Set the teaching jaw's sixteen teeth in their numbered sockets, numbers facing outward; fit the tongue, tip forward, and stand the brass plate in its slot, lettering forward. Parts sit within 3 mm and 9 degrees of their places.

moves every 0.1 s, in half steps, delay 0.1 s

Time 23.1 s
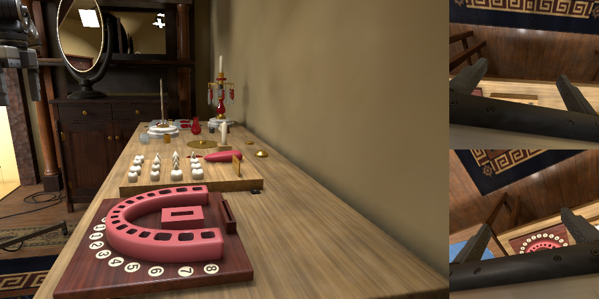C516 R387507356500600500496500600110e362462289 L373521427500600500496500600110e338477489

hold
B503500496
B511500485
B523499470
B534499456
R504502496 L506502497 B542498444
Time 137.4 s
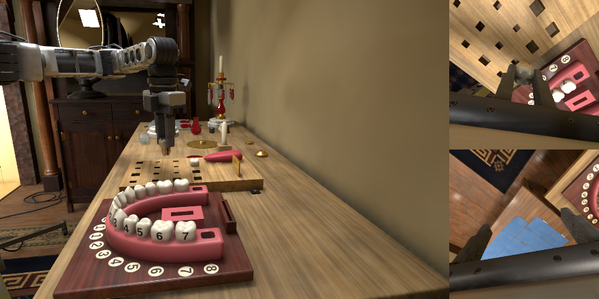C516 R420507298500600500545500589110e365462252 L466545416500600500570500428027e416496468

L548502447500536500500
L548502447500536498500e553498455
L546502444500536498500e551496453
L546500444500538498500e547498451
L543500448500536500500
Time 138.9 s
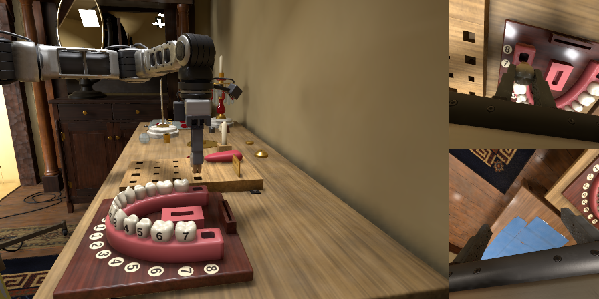C516 R419506298500600500545500589110e365462252 L486548391500600500518500402027e439498446

L500552500
L500540500
L500526500500500500515
L500514500
hold
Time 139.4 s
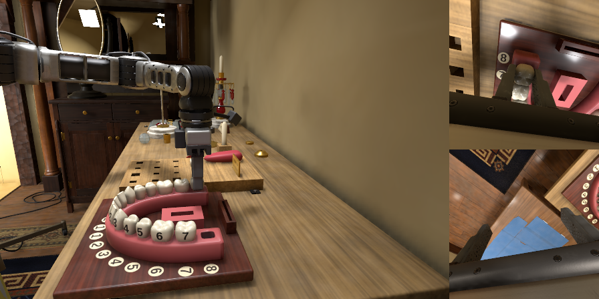C516 R420507298500600500545500589110e365462252 L486561391500600500519500402027e439502446

hold
hold
hold
L500476500
L500454502500498500500
L499450508500488500500
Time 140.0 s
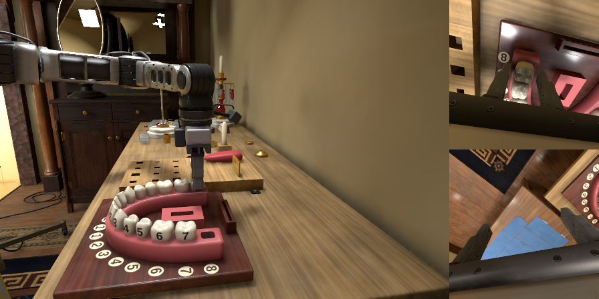C516 R420507298500600500545500589110e365462252 L487558391500600500519500402042e439501446

L496458516500478500500
L495470530500472500500
L494484542500466500500
L493494548500462500500
L493500548500464500500
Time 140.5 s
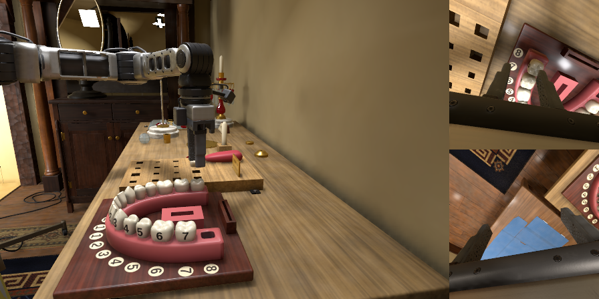C516 R419507298500600500545500589110e365462252 L485549399500600500542500409042e436498450

L493504548500464500500
L493504548500464500500
L493504546500464500500
L493506546500464500500
L493506548500462500500
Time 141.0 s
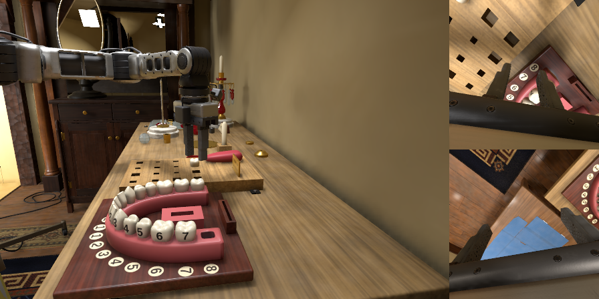C516 R419507298500600500545500589110e365462252 L484550412500600500571500429042e429498458

L493506548500462500500
L493506548500464502500
L491506547500464502500
L493506546500464500500
L493506546500464500500
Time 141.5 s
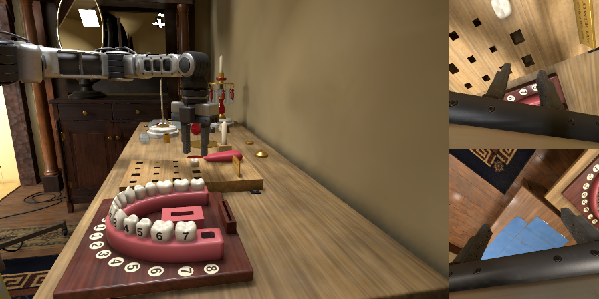C516 R420507298500600500545500589110e365462252 L482552425500600500591500459042e422497464

L493508548500464500500
L493508548500464500500
L493508548500464500500
L493510546502462500500
L493514546502462500500
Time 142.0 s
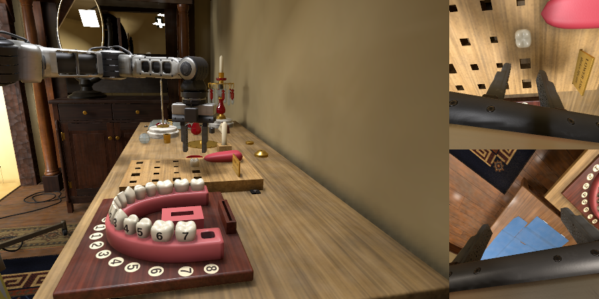C516 R419507298500600500545500589110e365462252 L480554438500600500600500492042e416496469

L494516542500466500500
L495514534500472500500
L496512522500482500500
L499506510500492500500
L500502504
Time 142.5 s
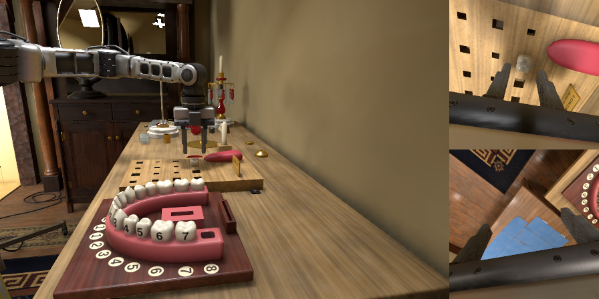C516 R420507298500600500545500589110e365462252 L479558447500600500598500518042e411495471

L500500500500500500500
hold
L500504500
L500524500
L500546500
L500544500
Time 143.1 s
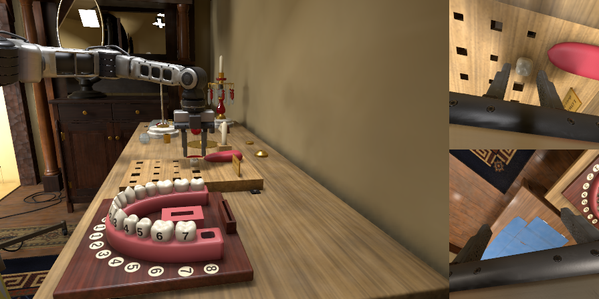C516 R419507298500600500545500589110e365462252 L479561447500600500598500518042e411495471

L500528500
L500512500
hold
hold
L500500500500500500460
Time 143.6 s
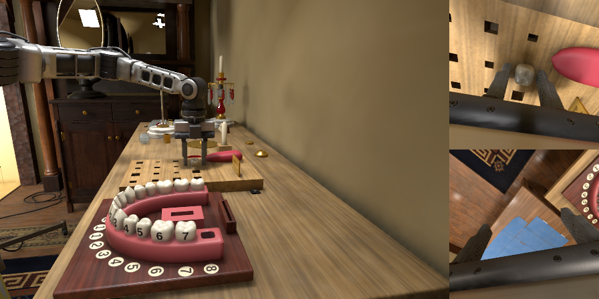C516 R420507298500600500545500589110e365462252 L479567447500600500598500519042e412496471

L500500500500500500460
L500500500500500500473
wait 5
L500480500
L500456498500498500500
L500436496500490500500
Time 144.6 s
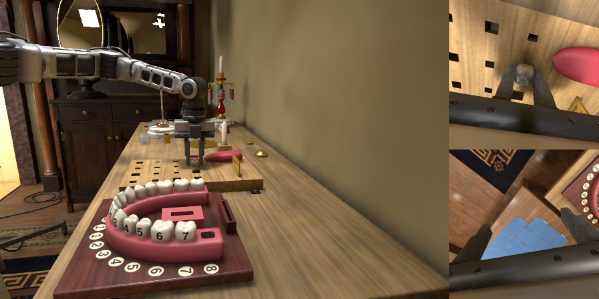C516 R420507298500600500545500589110e365462252 L479565447500600500598500518027e412496471

L501426492500482500500
L505426470500472500500
L509436447500466500500
L513458429500464500500
L514478417500462500500
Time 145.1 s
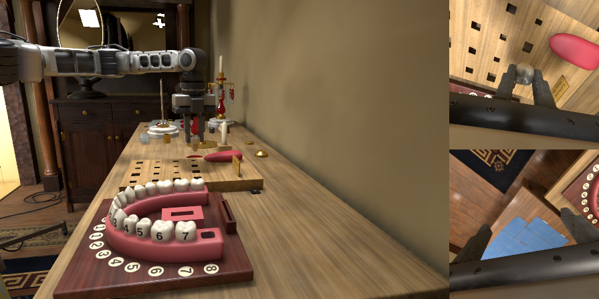C516 R419506298500600500545500589110e365462252 L480547441500600500593500538027e414495470

L515492411500462500500
L515500409500462500500
L515502409500462500500
L515502411498464500500
L515502411498464500500e549506451
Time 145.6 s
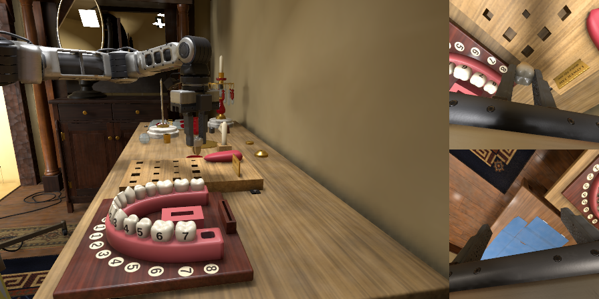C516 R420507298500600500545500589110e365462252 L484544416500600501573499568027e427498460

L517502411500462500500e550502445
L517502411500462500500e548502441
L515502411498462500500
L513502411498462500500
L515502411500462500500
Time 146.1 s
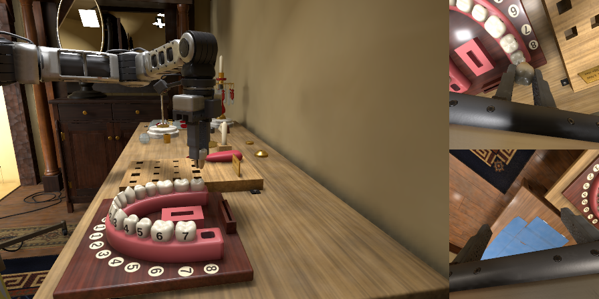C516 R420507298500600500545500589110e365462252 L488545392500600500545500589027e440500445

L517502409500464498500
L515502409500464498500
L515502411500462500500
L515502411498462500500
L515502411498464500500
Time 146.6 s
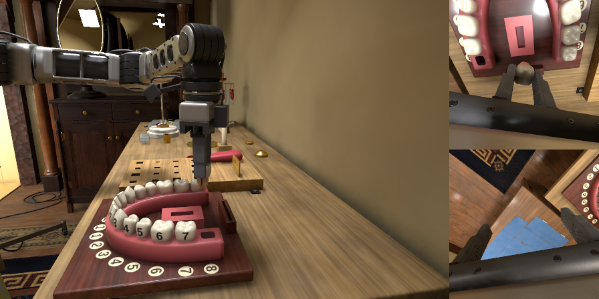C516 R419506298500600500545500589110e365462252 L492545367500600500511500599027e449501424

L515500415500466498500
L513500431500472498500
L509500453500480500500
L504500478500490500500
L501500494
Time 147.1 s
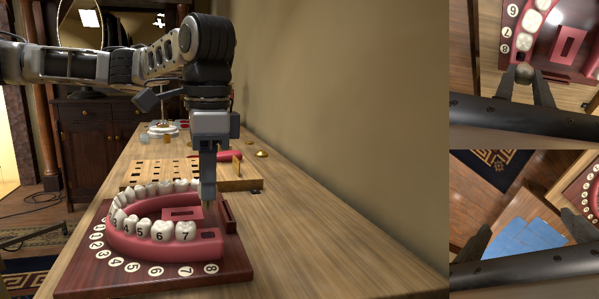C516 R420507298500600500545500589110e365462252 L495546347499600500482500598027e451501403

hold
hold
hold
hold
L500528500e497508506
L500556500e497518506
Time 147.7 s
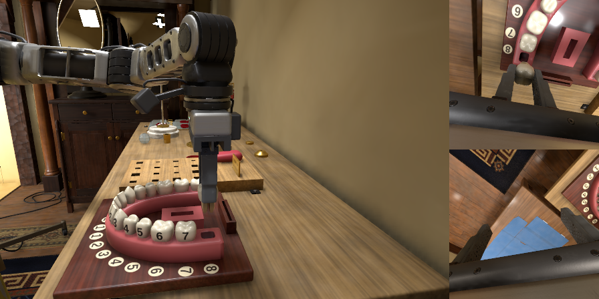C516 R419506298500600500545500589110e365462252 L495546346500600500482500598027e451501402

L500562500
L502550500
L500538500
L500528500500500500515
L500514500
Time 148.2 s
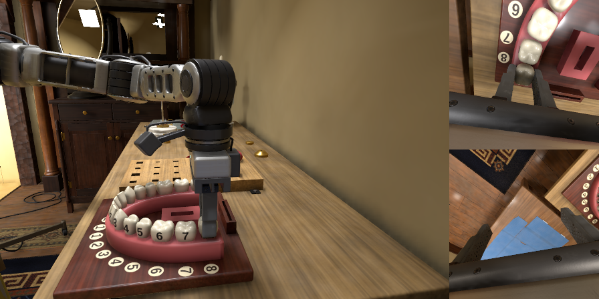C516 R419507298500600500545500589110e365462252 L495560346500600500482500598027e451506403

L500504500
hold
hold
hold
L500478500
L500454504
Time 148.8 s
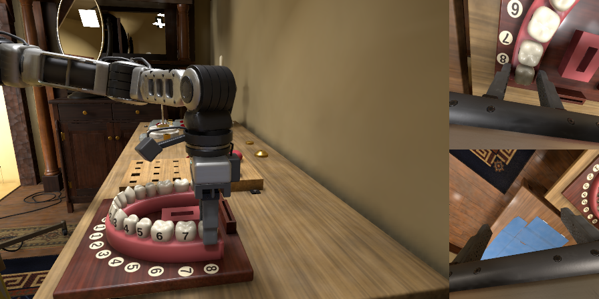C516 R420507298500600500545500589110e365462252 L495561346499600500482499598042e451507403

L502442522
L504446545
L505466573
L504486595500500500528
L505500605e485496589
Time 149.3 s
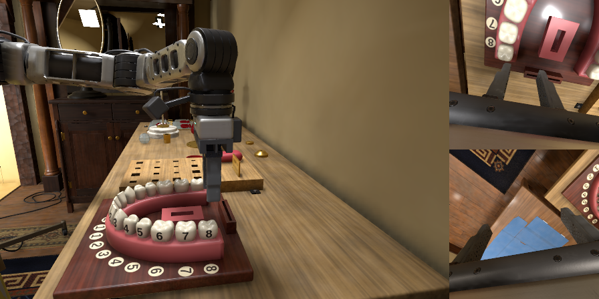C516 R419507298500600500545500589110e365462252 L496549358500600500481500598042e451502411

L505504605
L506504603
L505504605
L505504605
L505506605
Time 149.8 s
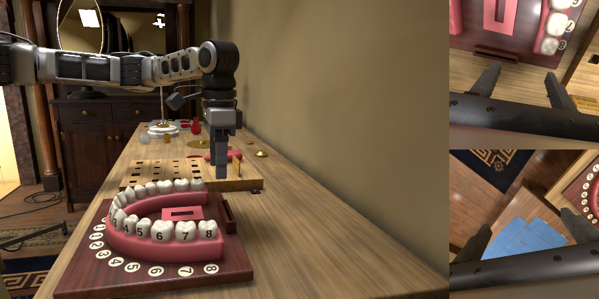C516 R420506298500600500545500589110e365462252 L498549387500600500482500598070e445502434

L506506603
L506504603
L505504605
L507504605e470488541
L508506603
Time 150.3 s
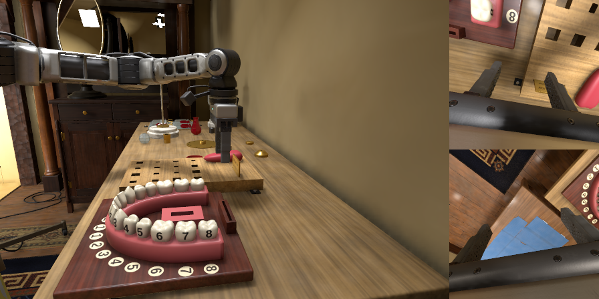C516 R420507298500600500545500589110e365462252 L500551416500600500482500598070e437502449

L506504603
L505506605
L505506605
L506510603
L506514599
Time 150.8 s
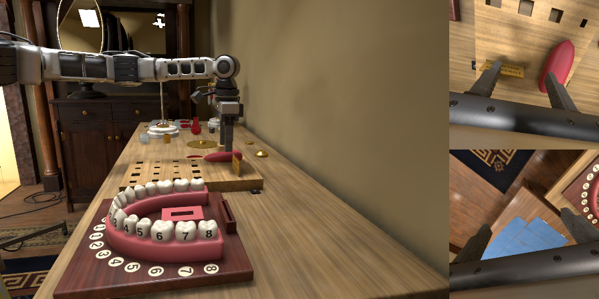C516 R419507298500600500545500589110e365462252 L502552445500600500482500598070e431500456

L504518577
L503520551
L502512524
L501504506
hold
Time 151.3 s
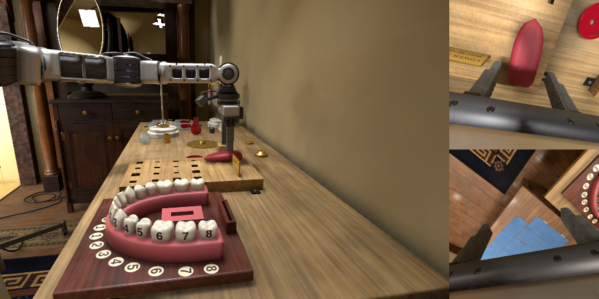C516 R420507298500600500545500589110e365462252 L503556460500600500481500598070e431501457

hold
L500528498
L500554500
L500552500
L500530500
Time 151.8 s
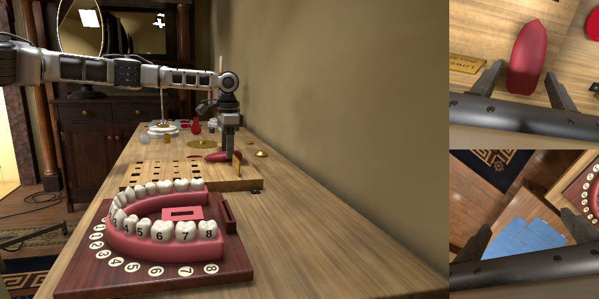C516 R420507298500600500545500589110e365462252 L503564460500600500482500598070e431503456

L498512500
hold
hold
L500500500500498500460
L500500500500498500460
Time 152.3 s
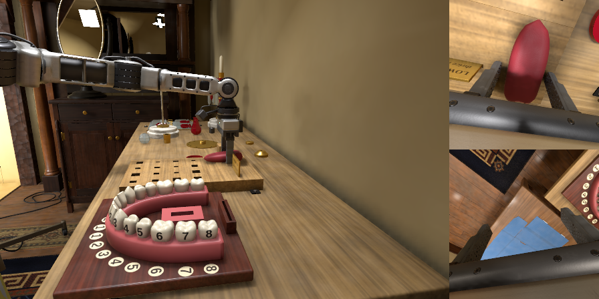C516 R420507298500600500545500589110e365462252 L502566460500600500481500598069e431504456

L500500500500500500460
L500500500500500500490
L500500500500500500490
L500500500500500500490
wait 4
L500480500
L500458500
L499434494
